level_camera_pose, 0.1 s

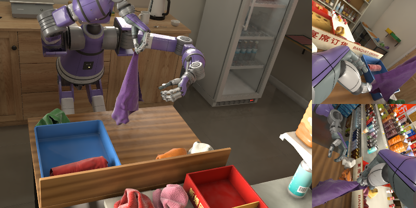R 4 496 1212, -2 95 -31, 100 0 -6, 0, tips 13 46 125, 24 47 124, 2 51 128, -13 47 122. L 141 698 1269, -93 32 -19, -23 -8 97, 29, tips 15 -25 125, 21 -68 126, 4 -69 126, -13 -68 122. Base. Camera 927, 8 52 85, 99 -16 0
R501624553498595469600500494000t500500500i500500500m500500500r500500500 L535674567407532481477492597029t500500500i500500500m500500500r500500500 B500500500

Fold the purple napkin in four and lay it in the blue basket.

R501624553501595469600500504000t504519493i496490495m502490495 L534674566407531483479491597029
